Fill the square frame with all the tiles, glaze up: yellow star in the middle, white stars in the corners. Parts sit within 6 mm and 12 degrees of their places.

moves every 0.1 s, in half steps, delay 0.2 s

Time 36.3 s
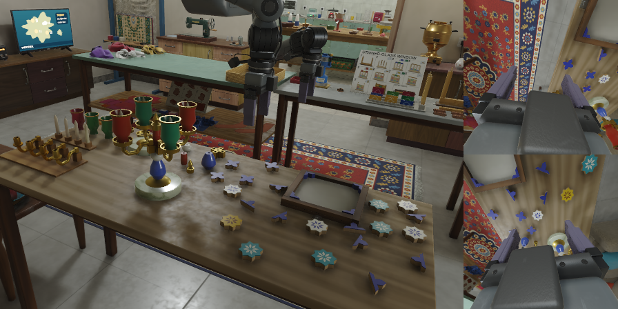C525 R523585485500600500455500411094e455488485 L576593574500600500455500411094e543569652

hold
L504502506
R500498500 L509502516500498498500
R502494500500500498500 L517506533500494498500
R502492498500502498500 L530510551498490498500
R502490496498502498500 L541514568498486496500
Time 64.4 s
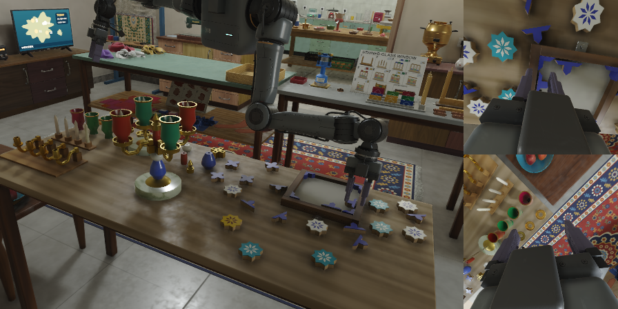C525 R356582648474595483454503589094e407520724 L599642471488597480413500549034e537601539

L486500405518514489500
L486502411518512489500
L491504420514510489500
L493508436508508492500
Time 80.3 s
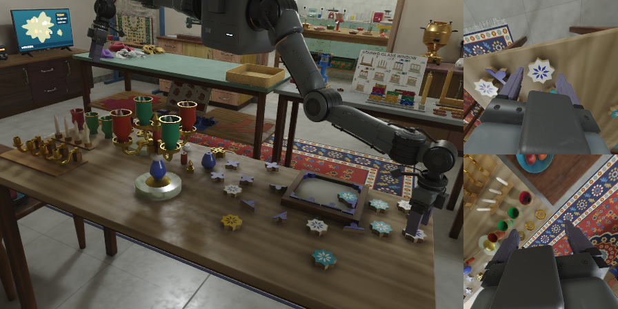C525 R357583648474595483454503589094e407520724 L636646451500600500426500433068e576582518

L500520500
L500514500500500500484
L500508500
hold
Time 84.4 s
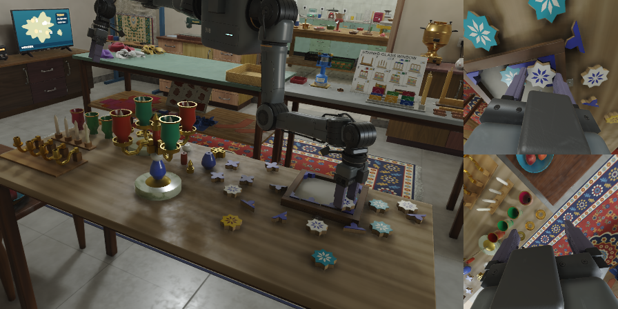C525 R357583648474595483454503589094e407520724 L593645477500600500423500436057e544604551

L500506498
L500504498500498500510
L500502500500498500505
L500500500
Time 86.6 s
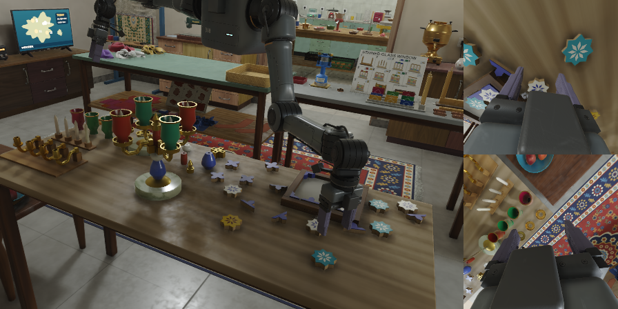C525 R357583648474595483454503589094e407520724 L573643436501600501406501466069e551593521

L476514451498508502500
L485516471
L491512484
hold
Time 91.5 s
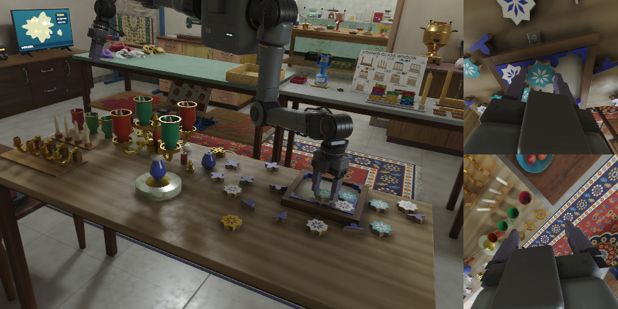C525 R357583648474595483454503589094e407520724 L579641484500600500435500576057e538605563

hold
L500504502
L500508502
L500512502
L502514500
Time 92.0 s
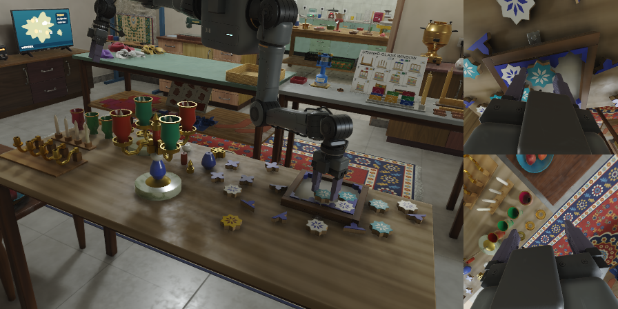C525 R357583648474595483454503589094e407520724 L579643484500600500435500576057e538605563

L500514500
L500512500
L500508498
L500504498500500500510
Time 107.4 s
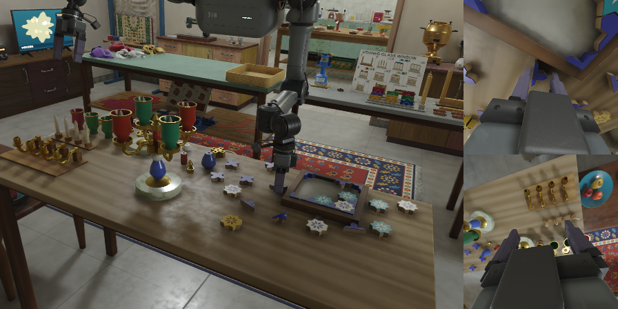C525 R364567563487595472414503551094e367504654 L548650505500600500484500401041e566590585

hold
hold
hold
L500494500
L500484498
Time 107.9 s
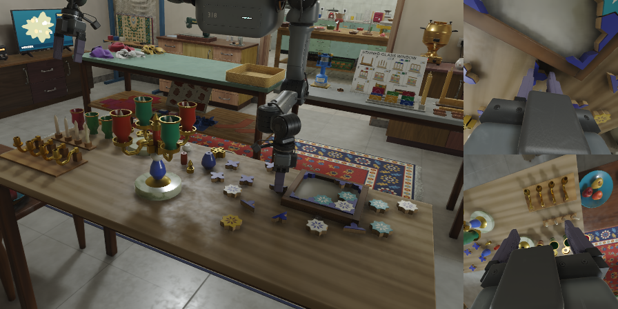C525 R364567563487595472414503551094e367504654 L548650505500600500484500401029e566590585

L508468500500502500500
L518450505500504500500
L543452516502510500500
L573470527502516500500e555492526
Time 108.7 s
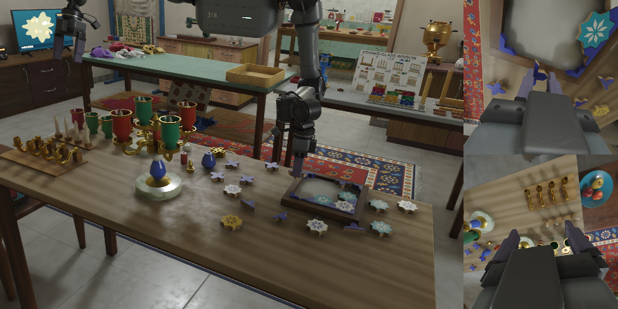C525 R364567563487595472414503551094e367504654 L568639512500600500468500405029e584587592

L575506525498516494500
L561508519500512496500
L541508514
L524508509502502502500
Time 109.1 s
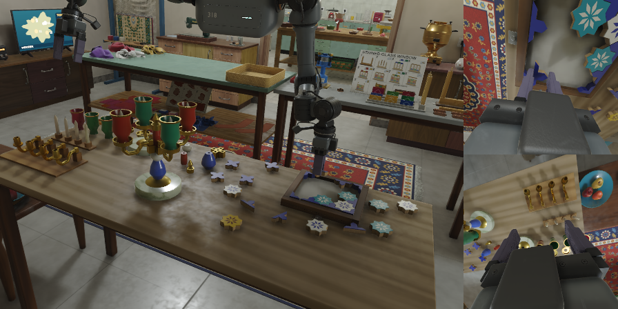C525 R364567563487595472414503551094e367504654 L585640518502600498456499410029e580587601

L512508505504500504500
hold
L500500500
hold
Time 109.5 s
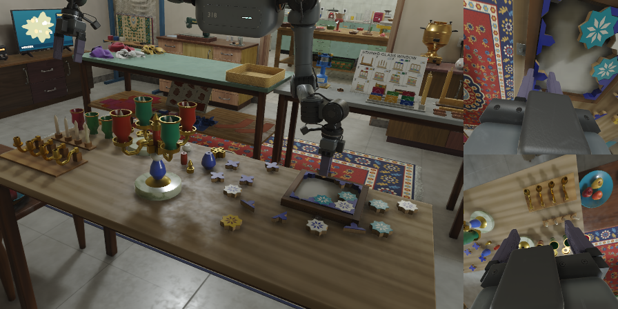C525 R364567563487595472414503551094e367504654 L588642519500600500455500411029e578588601

hold
L500506500
L500512500
L498516500
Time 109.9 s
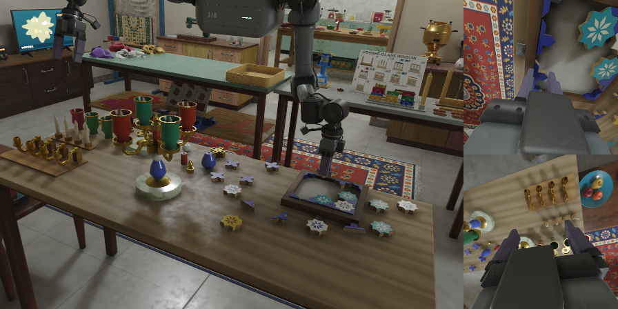C525 R364567563487595472414503551094e367504654 L588642519500600500455500411029e577588601

L500518500
L500516500
L500514500
L500510500
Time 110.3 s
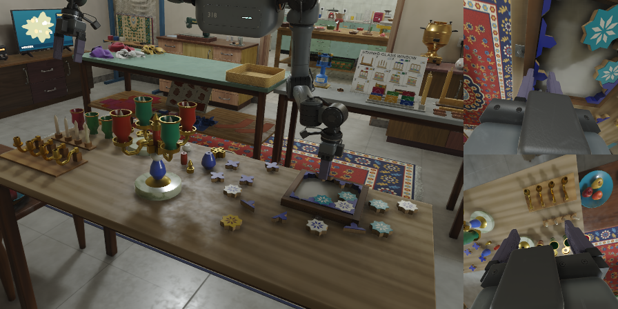C525 R364567563487595472414503551094e367504654 L588646519500600500455500411029e572588600

L500506500500500500510
L500502500500500500505
hold
hold
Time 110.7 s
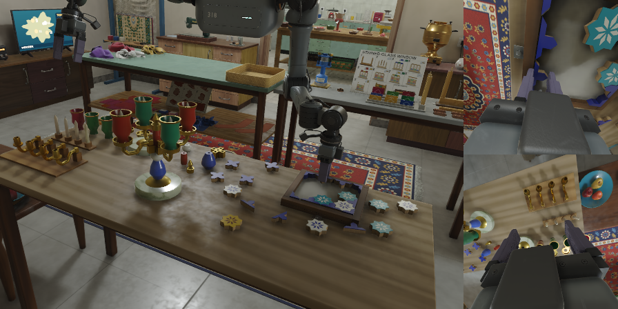C525 R364567563487595472414503551094e367504654 L588647519500600500455500411029e570589600

hold
hold
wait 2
L500490500
L496480502500502500500
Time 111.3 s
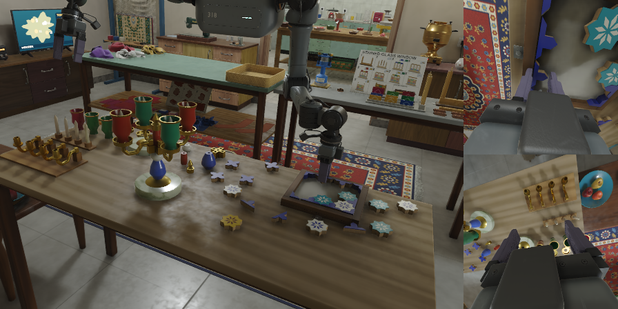C525 R364567563487595472414503551094e367504654 L588647519500600500455500411034e570589600

L479480515500512500500
L457482528500522500521
L440490541500538500500
L432498545500552500500
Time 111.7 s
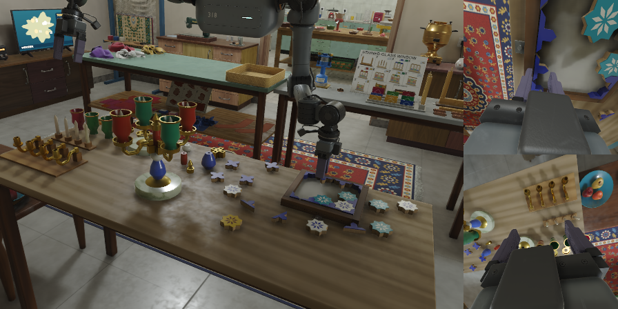C525 R364567563487595472414503551094e367504654 L583643523500600500448500415034e576587605

L426500547500560502500
L424500547500562502500
L426500547500560500500e526484537
L430500545500558500500e535484526
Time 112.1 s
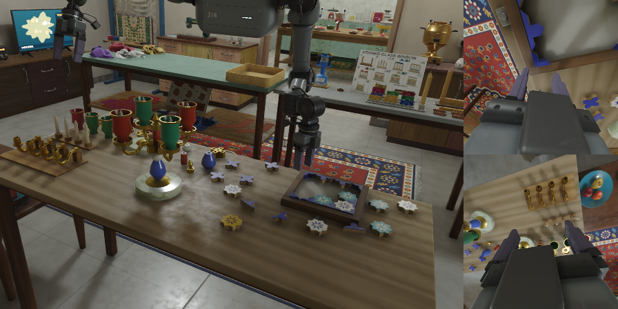C525 R364567563487595472414503551094e367504654 L567643533500600500416500445055e578584617

L440502541500550502500e529486519
L445504534500542502500e521490513
L453510530500530500500e514492509
L463514524500518500500e506494506
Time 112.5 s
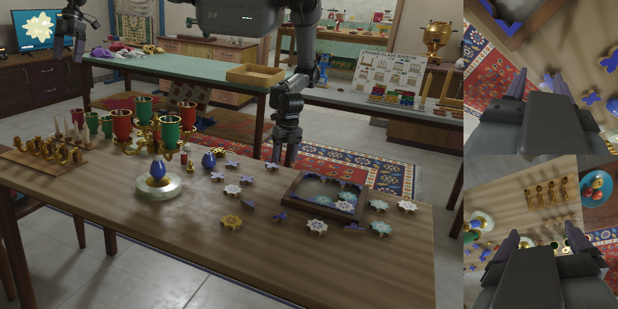C525 R364567563487595472414503551094e367505654 L553643542500600500402500482055e586581621

L475514517e494500504
L486512509e490502504
L494506502
hold
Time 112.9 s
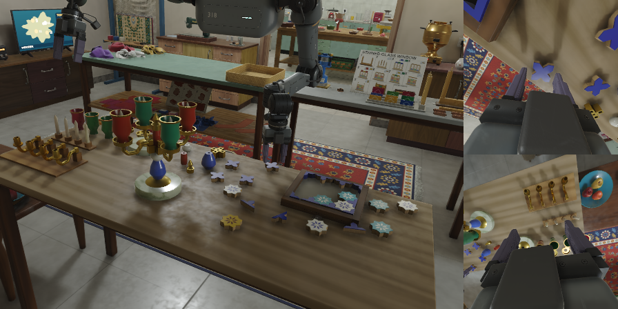C525 R364567563487595472414503551094e367504654 L547646546500600500401500490055e586580622

L500500500500502500500
L500500500
hold
L500508500
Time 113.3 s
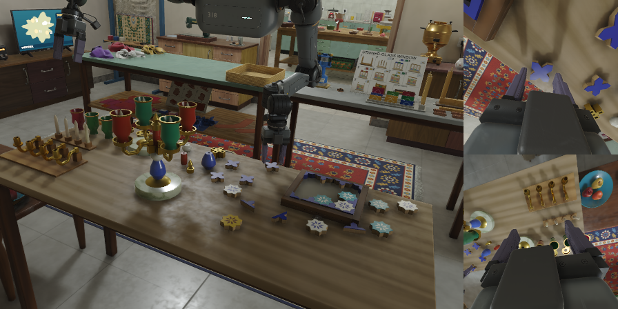C525 R364567563487595472414503551094e367504654 L547646546500600500400500491055e586580622

L500518500
L500520500
L500514500
L500508500
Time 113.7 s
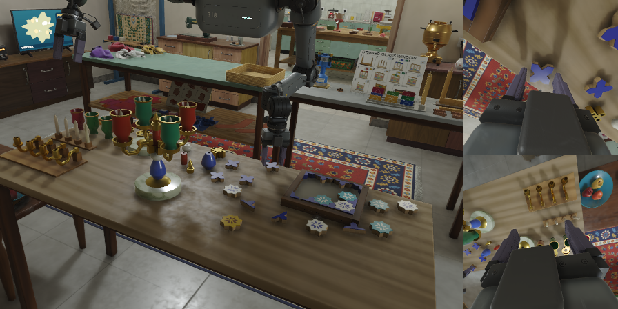C525 R364567563487595472414503551094e367504654 L547649546500600500400500490055e581580624

hold
hold
L500500500500500500484
hold
hold
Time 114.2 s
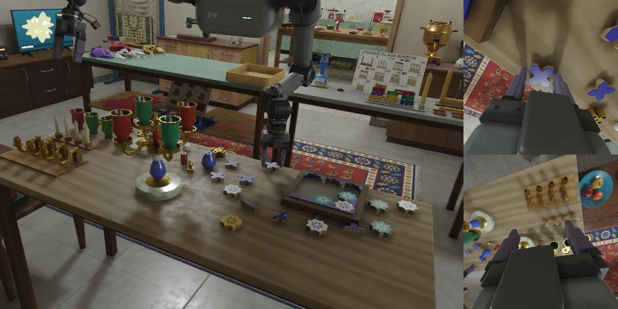C525 R364567563487595472414503551094e367504654 L547651546500600500400500490055e580580624

hold
hold
hold
L500498500500500500495
L500488498
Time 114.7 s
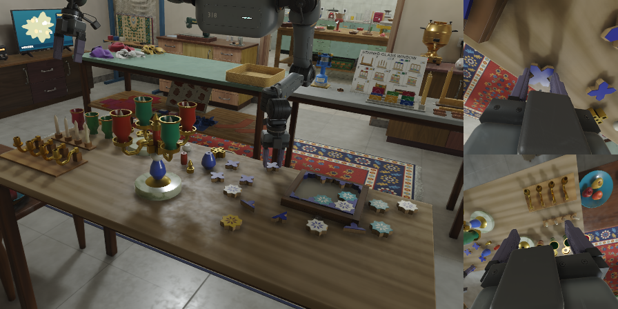C525 R364567563487595472414503551094e367504654 L547651546500600500400500490043e580580624

L502476498
L512458491
L523446481500498500500
L546458458500494500500
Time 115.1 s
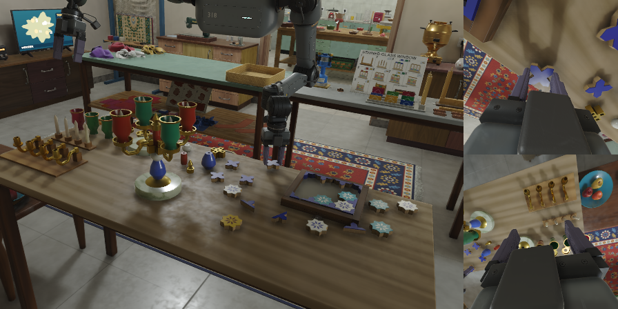C525 R364567563487595472414503551094e367504654 L548645545500600500400500490043e587580621

L565478439500490500500
L573494433500488500500
L579500428498488498500
L581500428496488496500
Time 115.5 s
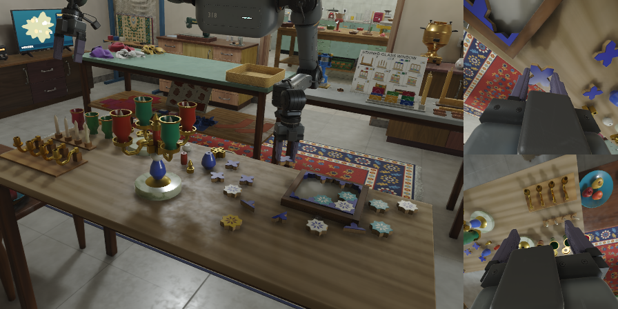C525 R364567563487595472414503551094e367504654 L561639534500600500401500484043e583583617

L581500428496490496500
L581500428498490498500
L579498428498488498500
L573500435500488498500
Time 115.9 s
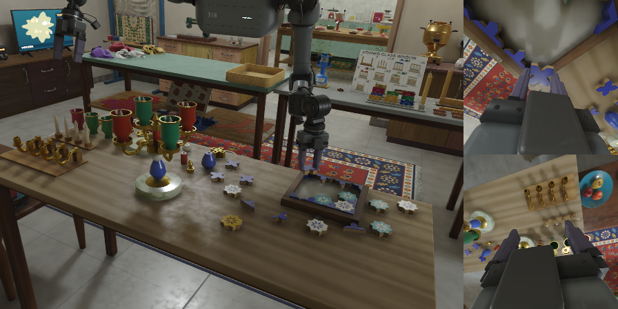C525 R364567563487595472414503551094e367504654 L579639518501600498403501476043e576587605

L566502443500492498500
L554504454500494500500
L540506464502496502500
L525508477
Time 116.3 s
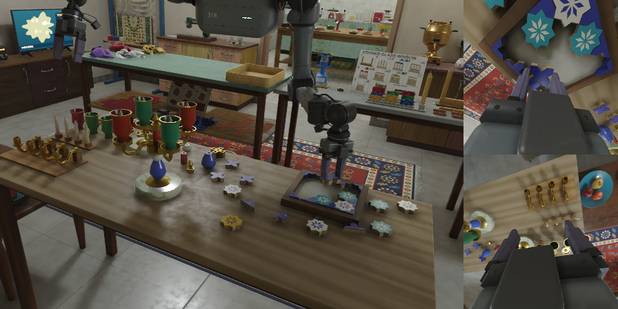C525 R364567563487595472414503551094e367504654 L593640505501600498405501469043e574589591

L513508487502500502500
L506506496
hold
hold
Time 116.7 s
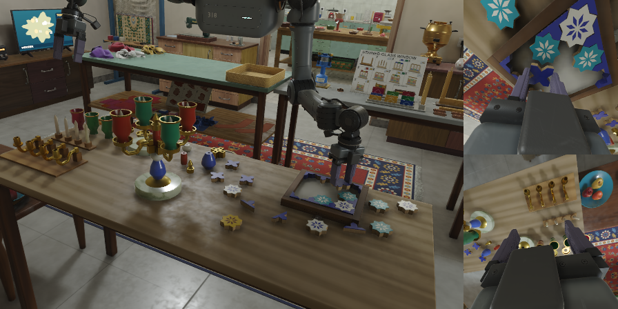C525 R364567563487595472414503551094e367504654 L597642502500600500405500468043e573589585

hold
L500506500
L500512500
L500516500
L500516498
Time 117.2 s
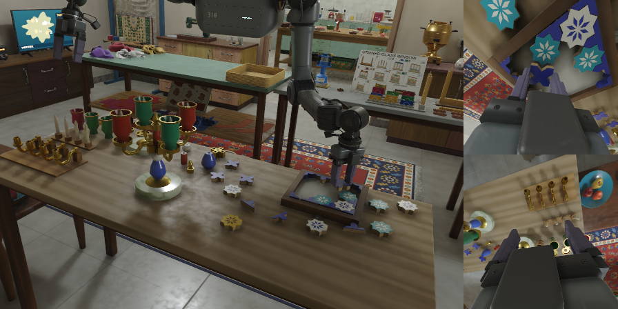C525 R364567563487595472414503551094e367504654 L597643502500600500405500468043e572589585

L500516498
L500514500
L500508500
L500504500500500500510
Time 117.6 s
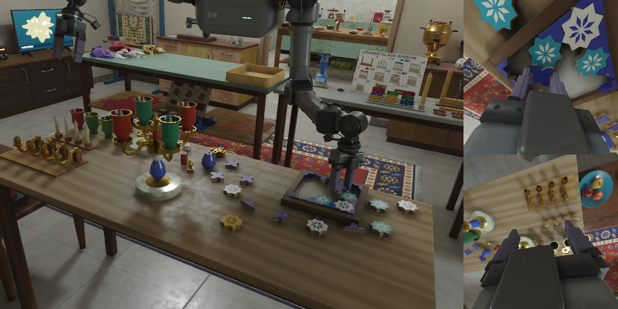C525 R364567563487595472414503551094e367504654 L597646501500600500405500468043e569589584

L500502500500500500504
hold
hold
hold
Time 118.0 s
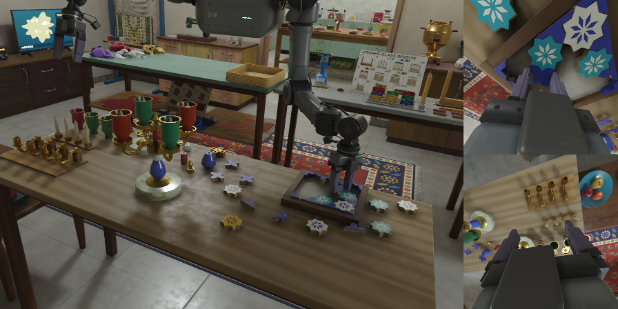C525 R364567563487595472414503551094e367504654 L597647502500600500405500468043e569589584

hold
hold
hold
L500490500
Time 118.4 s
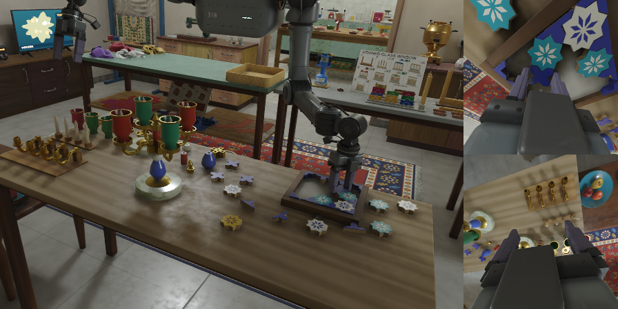C525 R364567563487595472414503551094e367504654 L597647502500600500405500468047e569589584

L496480496500502500500
L477478481500510500500
L454482466500522500494
L436490453500538500500
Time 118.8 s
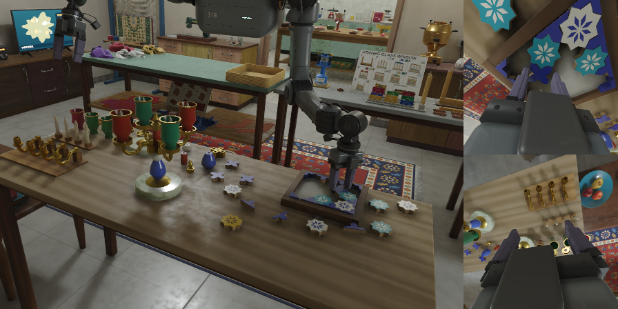C525 R364567563487595472414503551094e367504654 L595644500500600500404500472047e571589584

L430498447500554500500
L425500443500562500500
L423500443500564502500
L421498441500564502500
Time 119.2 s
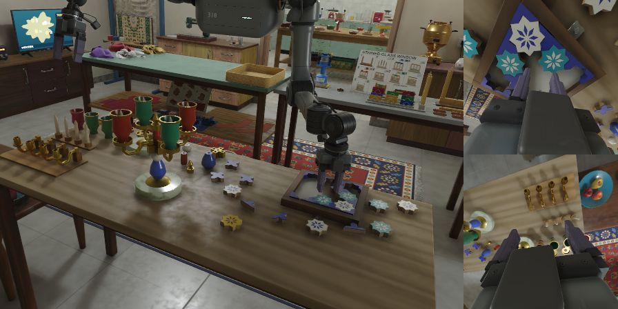C525 R364567563487595472414503551094e367504654 L580643489501600500400501509041e570589576

L421498441500564500500
L423500443498562500500
L428500445498560502500
L434500451500552502500
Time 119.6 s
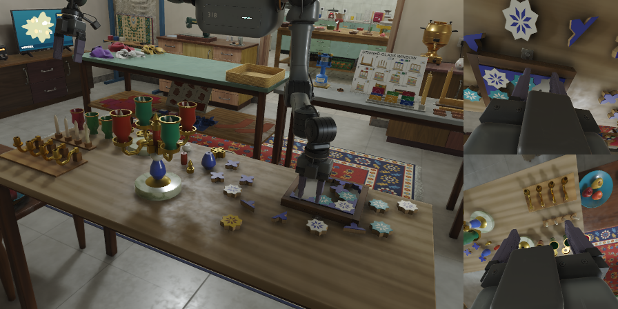C525 R364567563487595472414503551094e367504654 L563643476500600500417500555041e565587565

L444502456500544500500
L452510464500530500500
L461516472500516500500
L473514481498508500500
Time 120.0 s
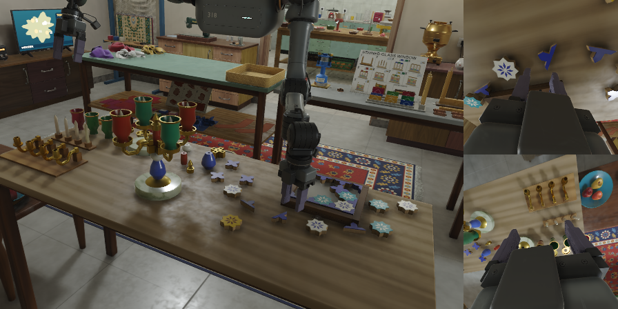C525 R364567563487595472414503551094e367504654 L550644466500600501439500580041e560583555

L488512491
hold
hold
L500500500
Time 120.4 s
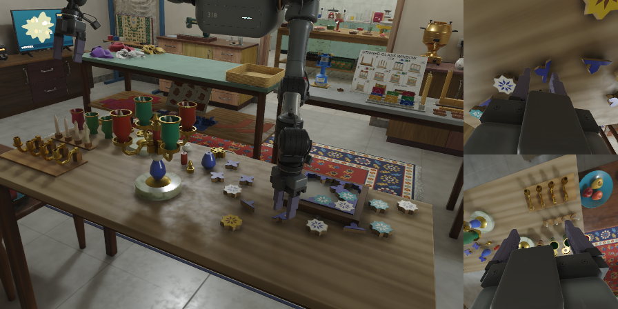C525 R364567563487595472414503551094e367504654 L546646463500600500442500582041e558581552

hold
L500502500
L500510500
L500516500
L500518500
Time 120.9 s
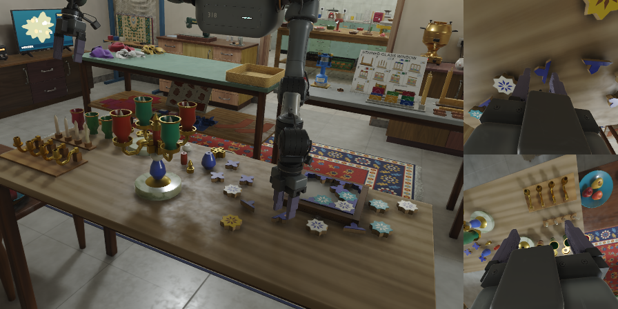C525 R364567563487595472414503551094e367504654 L546647463500600500442500582041e558581552

L500514500
L500508500
hold
hold
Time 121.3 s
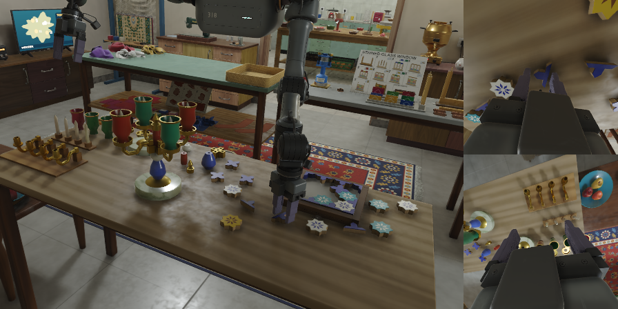C525 R364567563487595472414503551094e367504654 L546650463500600500442500582041e558581552

L500500500500500500484
hold
hold
hold
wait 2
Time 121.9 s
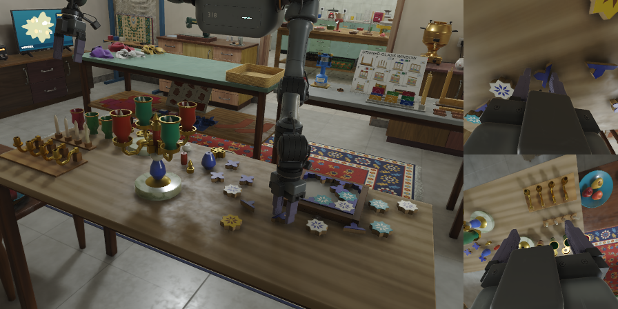C525 R364567563487595472414503551094e367504654 L546650463500600500442500582030e558581552

L500498500
L500488500
L502476502
L507458512500494500500
L513448527500488500500
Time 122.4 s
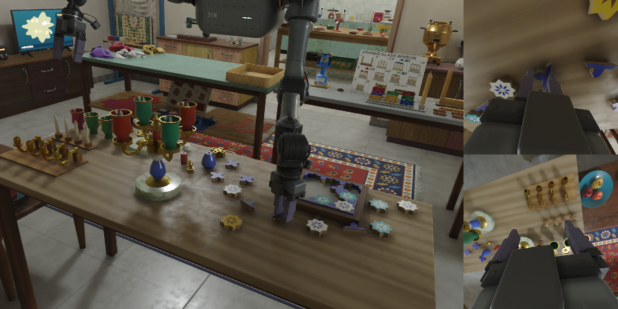C525 R364567563487595472414503551094e367504654 L546648463500600500442500582029e558582553

L526460553502478500500
L539482574502468500500
L546496584500464500500
L544500586500464500500e531518577
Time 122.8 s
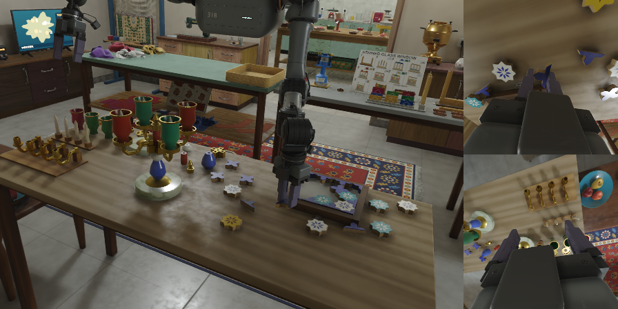C525 R364567563487595472414503551094e367504654 L550639472500600500432500573029e563586564

L540502580502466500500e531512571
L537502572502470500500e527508565
L533506561500478500500
L526510549500486500500
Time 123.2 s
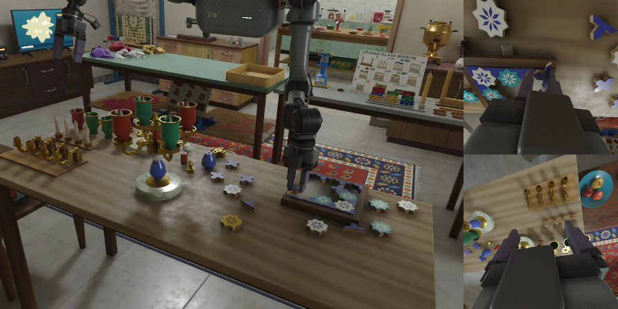C525 R364567563487595472414503551094e367504654 L560639490500600500415500553029e569589580

L515510531
L509508518
L504504506
L502502502
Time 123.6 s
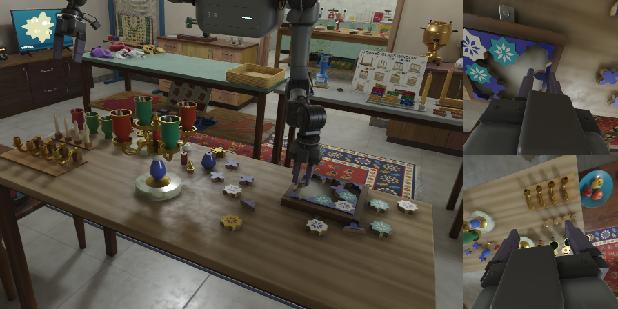C525 R364567563487595472414503551094e367504654 L565641499500600500411500545029e570590588

hold
hold
L500506500
L500512500
L500516500
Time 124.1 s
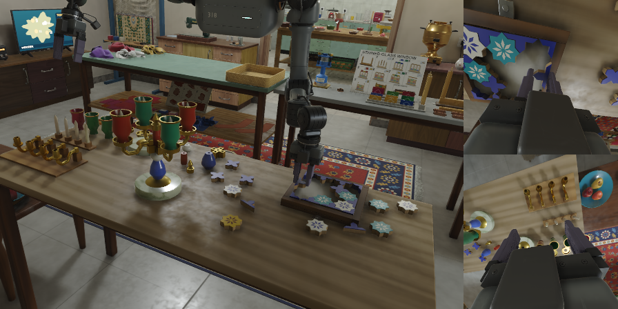C525 R364567563487595472414503551094e367504654 L565642500500600500411500545029e570590589

L500518502
L500516500
L500514500
L500508500
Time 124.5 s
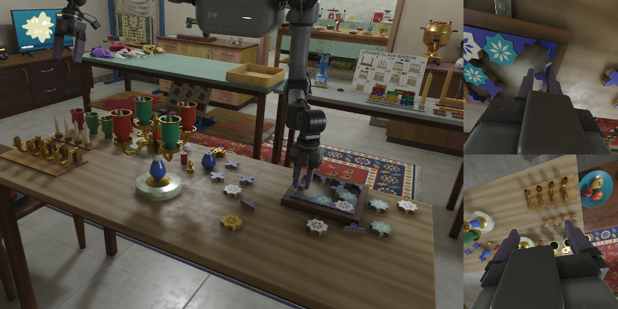C525 R364567563487595472414503551094e367504654 L565645500500600500411500545029e568590589

L500504500500500500510
L500502500500500500505
hold
hold
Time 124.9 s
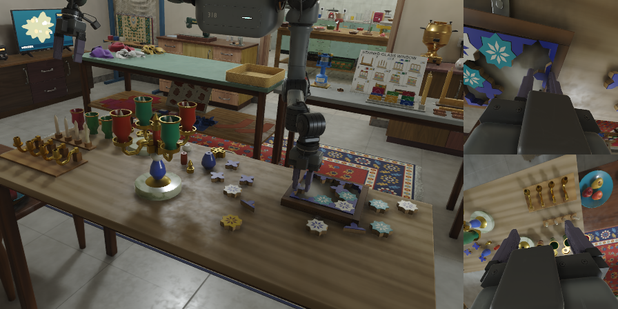C525 R364567563487595472414503551094e367504654 L565647500500600500411500545029e567590589

hold
hold
hold
hold
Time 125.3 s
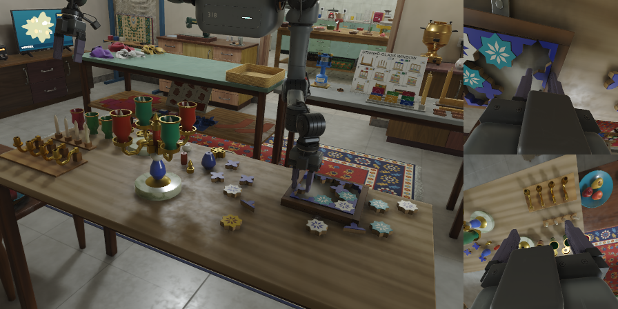C525 R364567563487595472414503551094e367504654 L565647500500600500411500545034e567590589

L498490500
L490478502500502500500
L466478511498510500500
L437486521498520502520
L405494530496538504500
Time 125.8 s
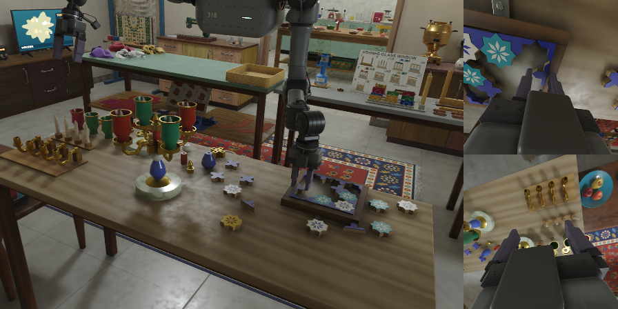C525 R364567563487595472414503551094e367504654 L563644500500600500411500547034e569590590

L385498535494554506500
L378500539492560506500
L374500540494562508500
L374500540494562510500
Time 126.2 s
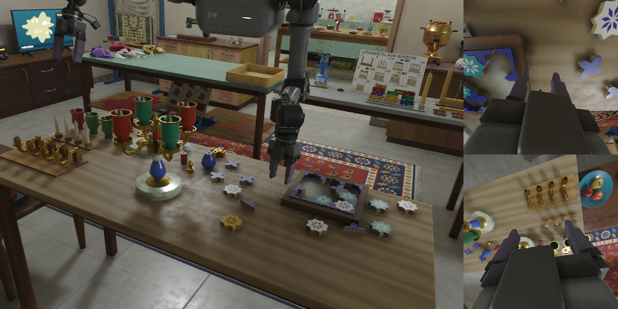C525 R364567563487595472414503551094e367504654 L541643507496600497431500573054e568589596

L378500537496558510500
L389500535498552508500
L405500528498544508500
L427508523498530506500
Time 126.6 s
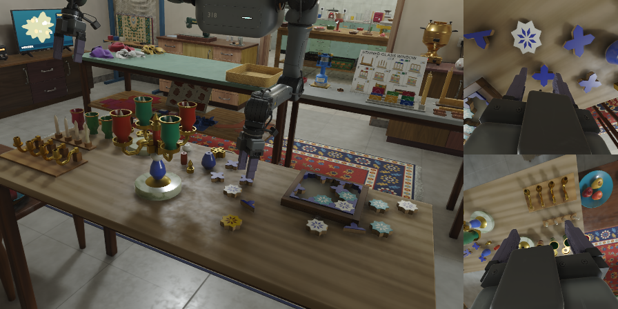C525 R364567563487595472414503551094e367504654 L514643516488599497471500596054e562589598

L443512519500516504500
L464514512
L480510505
L494506502500500500500
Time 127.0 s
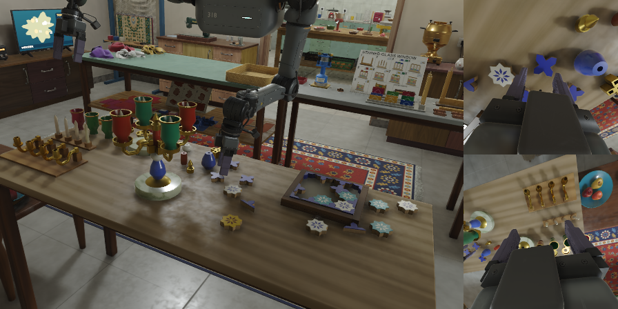C525 R364567563487595472414503551094e367504654 L499645521484599499490500600054e558589597

hold
hold
hold
L500512502
